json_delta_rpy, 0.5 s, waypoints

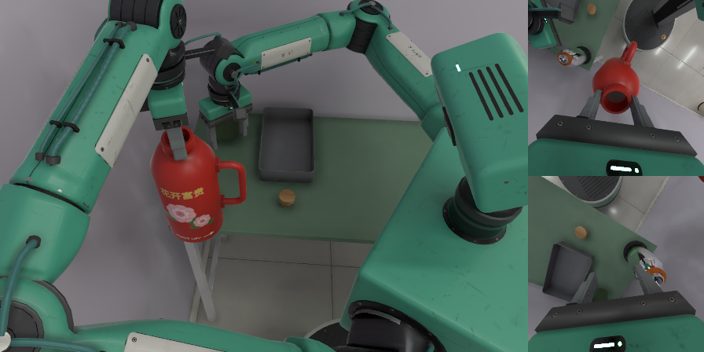R 578 -106 284, 1 1 -100, 36 93 1, 72. L 494 109 500, 0 0 -100, -75 66 0, 53. Base. Camera 113 408 957, 37 -53 -77, -82 -57 -1

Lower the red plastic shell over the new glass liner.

{"right": {"position": {"x": -115.5, "y": -88.8, "z": -8.3}, "rotation": {"roll": -0.1, "pitch": 0.5, "yaw": 0.0}}, "left": {"position": {"x": 117.8, "y": -112.3, "z": 1.3}, "rotation": {"roll": 0.0, "pitch": -0.2, "yaw": 0.0}, "grip": 0.37}, "base": {"forward": 0.1, "left": 0.0, "turn_left": 0.0}}
